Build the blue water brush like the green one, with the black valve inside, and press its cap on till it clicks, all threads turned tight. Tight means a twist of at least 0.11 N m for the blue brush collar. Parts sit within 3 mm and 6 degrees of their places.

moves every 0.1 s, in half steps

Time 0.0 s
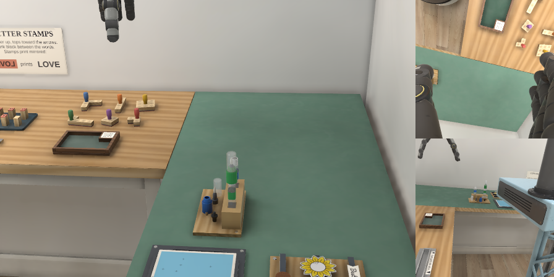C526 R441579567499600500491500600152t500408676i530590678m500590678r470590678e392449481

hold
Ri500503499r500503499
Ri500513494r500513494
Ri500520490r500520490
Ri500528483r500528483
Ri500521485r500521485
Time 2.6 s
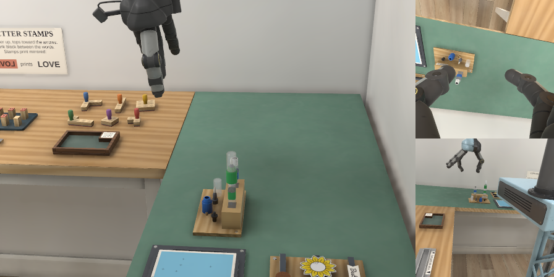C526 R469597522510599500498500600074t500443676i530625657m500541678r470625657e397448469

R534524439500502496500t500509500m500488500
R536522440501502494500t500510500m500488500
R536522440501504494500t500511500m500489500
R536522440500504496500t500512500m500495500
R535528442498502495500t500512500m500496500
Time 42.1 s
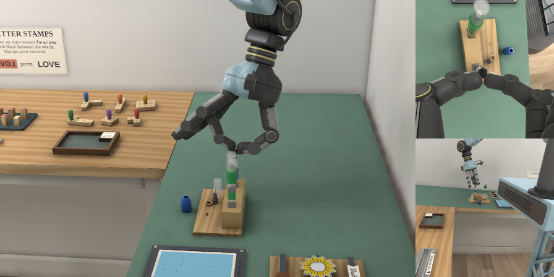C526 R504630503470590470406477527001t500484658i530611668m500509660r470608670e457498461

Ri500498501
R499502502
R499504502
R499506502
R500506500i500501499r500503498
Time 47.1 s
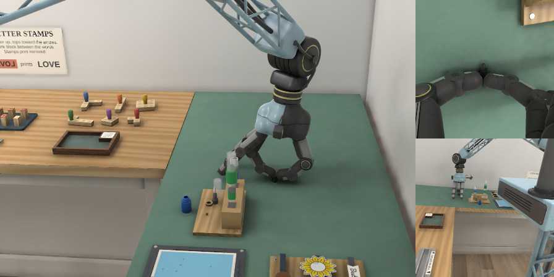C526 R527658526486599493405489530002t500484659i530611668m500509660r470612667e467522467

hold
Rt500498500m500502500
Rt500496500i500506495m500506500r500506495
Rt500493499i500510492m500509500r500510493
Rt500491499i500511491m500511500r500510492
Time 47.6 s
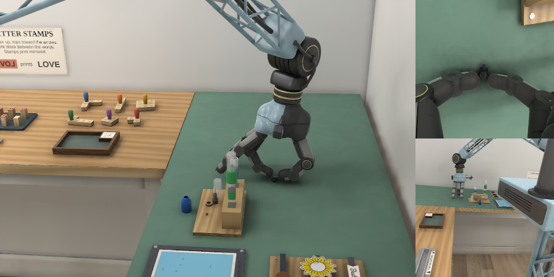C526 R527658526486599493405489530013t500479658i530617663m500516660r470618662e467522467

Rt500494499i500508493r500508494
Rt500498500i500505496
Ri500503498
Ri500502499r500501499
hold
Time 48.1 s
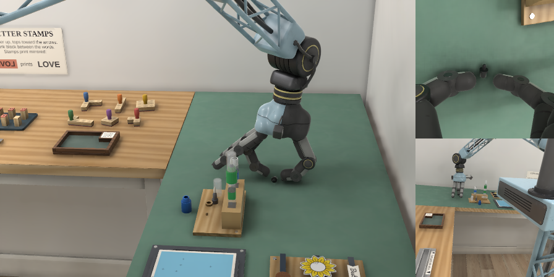C526 R527658526486599493405489530023t500476658i530625657m500522660r470624658e467522467

hold
R498500495511502496500
R495498491522504491500
R495496484530506488500
R495500487533508487500
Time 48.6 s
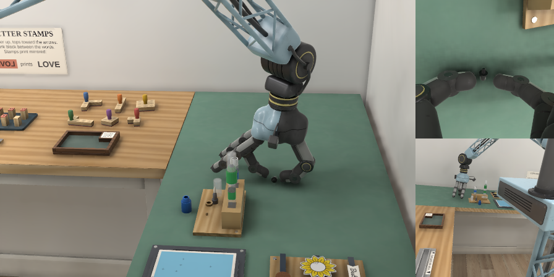C526 R527658524493599509406490532023t500476658i530625657m500522660r470624657e467517457

R495504488530508488500
R495502488527506491500
hold
R499502497507500499500
hold
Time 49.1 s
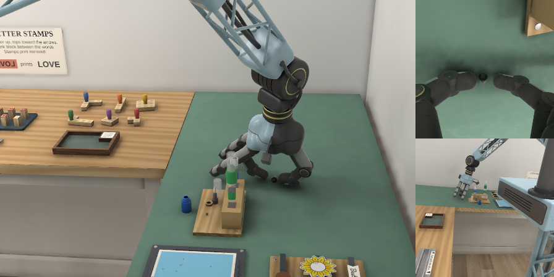C526 R526659523499597525406491533023t500476658i530625657m500522660r470624657e466515443

hold
hold
hold
Rt500504500m500496500
Rt500505500m500495500
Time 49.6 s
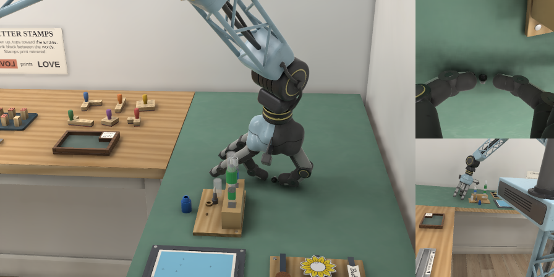C526 R526659523499597525406491533020t500477658i530625657m500520660r470624657e466515443

Rm500495500
Rt500504500m500495500
Rt500503500m500495500
Rt500503500m500495500
Rt500504500m500495500
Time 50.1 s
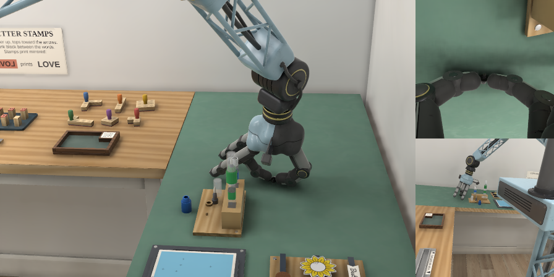C526 R526659523499597525406491533008t500482658i530625657m500513660r470624657e466515443

Rt500504500m500495500
Rt500500499m500498499r500499501
Rt500500498i500497503m500497497r500495504
R500496500i500495504r500493506
R500488500t500503499i500494505m500496499r500493506
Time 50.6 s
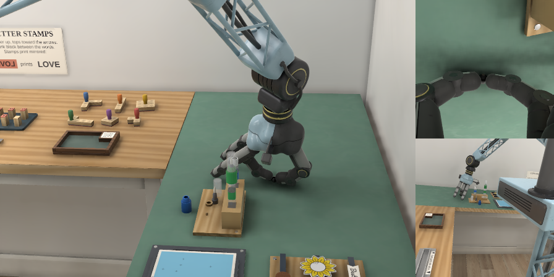C526 R526658523499597525406491533006t500482658i530621661m500511659r470619661e466515443

R500482500i500495504r500493506
R500480500i500494505r500495503
R500480500r500499501
R500480500m500497498r500501499
R500484500i500500499
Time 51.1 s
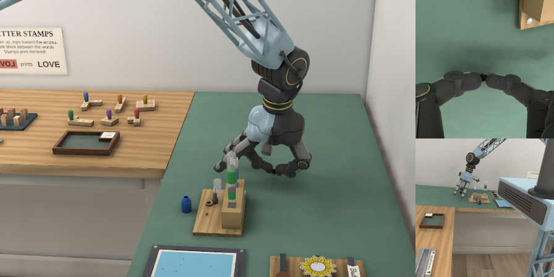C526 R526653523499597525406491533005t500483658i530614666m500512661r470614666e464512442

hold
Ri500500499
Ri500496502
hold
R500488500495500502500
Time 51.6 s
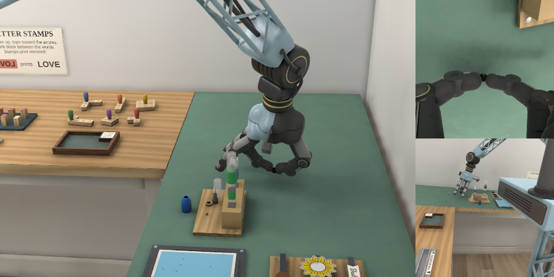C526 R526653523499597524406491533005t500483658i530611667m500512660r470613667e464511442

R501468503487500505500
R495450502471500510500
R486444493454500516500
R476442486442500518500
R471444477438500521500
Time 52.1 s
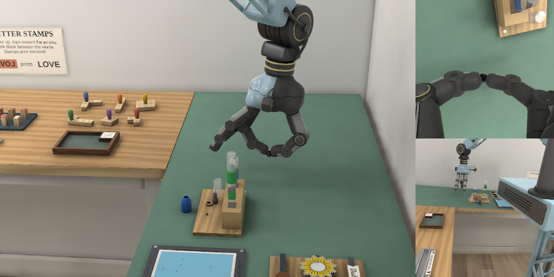C526 R522639520487599490407491536005t500483658i530610667m500512660r470613667e461505460

R470446474437502520500
R469452472436502522500
R466456470436500522500
R461462465436500522500
R459476462436500522500
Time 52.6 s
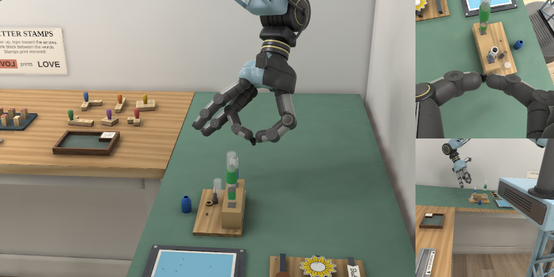C526 R513627510470575441409494540005t500483658i530610667m500512660r470613667e459512485

R457494456436500522500
R459508457446500518500
R468514466466500510500
R478512476482500505500
R488508488
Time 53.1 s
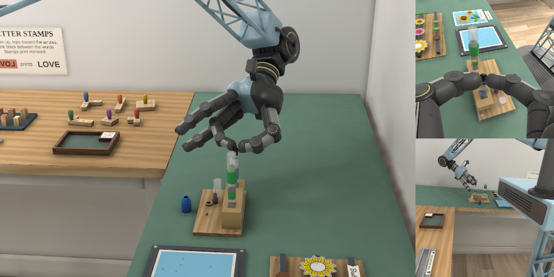C526 R505628502463549421409498541005t500483658i530610667m500512660r470613667e459524497

R495504496
hold
hold
hold
R500502500
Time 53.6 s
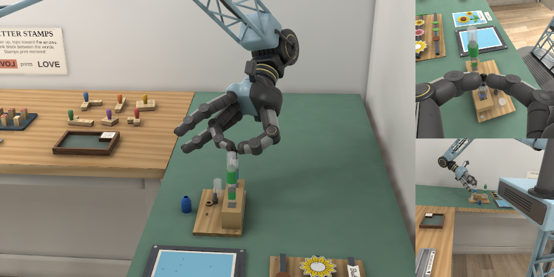C526 R504629501463549421409498541005t500483658i530610667m500512660r470613667e459524497

R501502503
R501504503
hold
R498502499
hold
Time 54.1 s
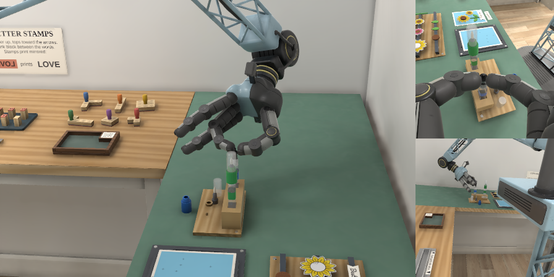C526 R504630502463549421409498541005t500483658i530610667m500512660r470613667e459525497

R500500500
hold
hold
hold
R500500500
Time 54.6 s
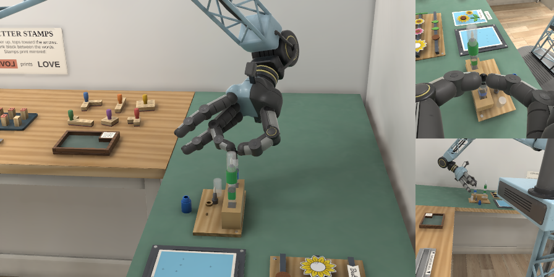C526 R504630502463549421409498541005t500483658i530610667m500512660r470613667e459525497

R500502500
R500504500
R500506500
R500506500
hold
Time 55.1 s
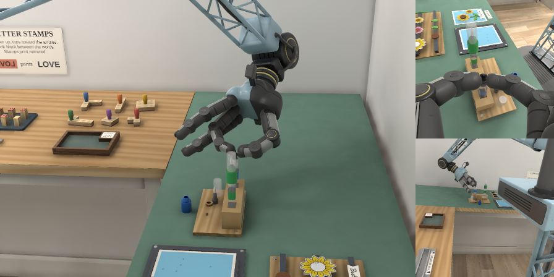C526 R504631502463548421409498541005t500483658i530610667m500512660r470613667e460526498

hold
hold
Rt500501499m500498499r500502499
Rt500500501m500499500r500501500
Rt500499500m500501500
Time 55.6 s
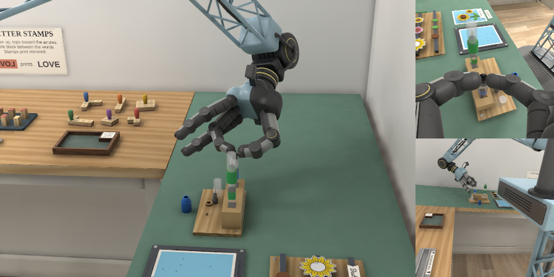C526 R504631502463549421409498541005t500483659i530610667m500511661r470614666e460526498

hold
Rt500498500i500503498m500504500r500502499
Rt500495500i500508495m500507500r500507494
Rt500494500i500509494m500508500
Rt500496499i500508494r500509493
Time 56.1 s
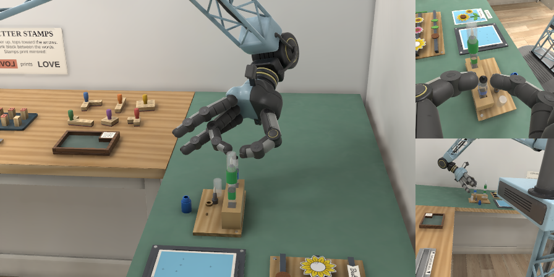C526 R504631502463549421409498541017t500478659i530618662m500519660r470618662e460526498

Ri500507495r500507494
Ri500505496
hold
Ri500501499
R499492502
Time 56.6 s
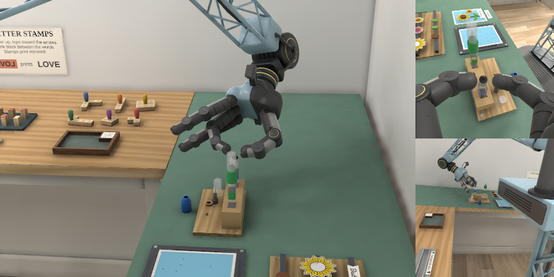C526 R504631502463549421409498541020t500477658i530624657m500521661r470624657e460526498

R500480504e499490493
R502470510508500497500
R502468514520500492500
R501470516526500488500
R499474515526502488500
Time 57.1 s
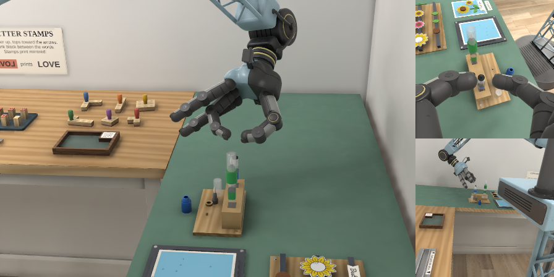C526 R505624505467561428409498541020t500477658i530624657m500521661r470624657e458516493

R501484512520502492500
R500492504
R499498502503500499500
hold
hold
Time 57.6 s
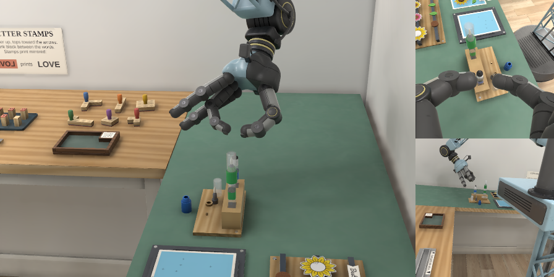C526 R505622507468566432409498541020t500477658i530624657m500521661r470624657e456510489

Rt500498503m500503502
Rt500483515m500517513
Rt500460521m500542520
R500500500t500444516m500556515
Rt500446505m500550504
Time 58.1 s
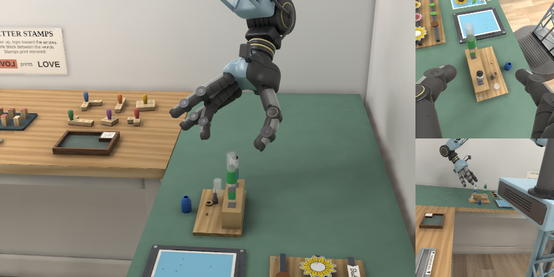C526 R505623507468566432409498541113t500434680i530624657m500570681r470624657e456510489

Rt500468498m500531497
Rt500482496
hold
hold
R498498499505500498500t500502499m500496500
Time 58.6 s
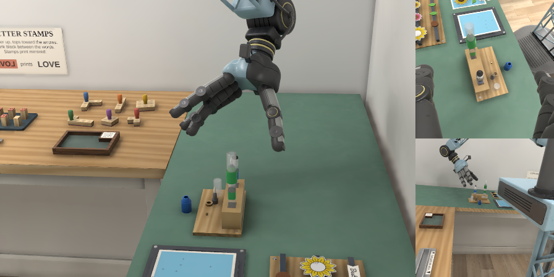C526 R505623507468567433409498541152t500407676i530624657m500590678r470624657e456510489

R496496500509500495500t500507500m500493500
R494494499512500493500t500509500m500490500
R491494500514500494500t500510500m500490500
R491492500514502494500t500509499m500490499
R488492501517504493500t500508499m500490500
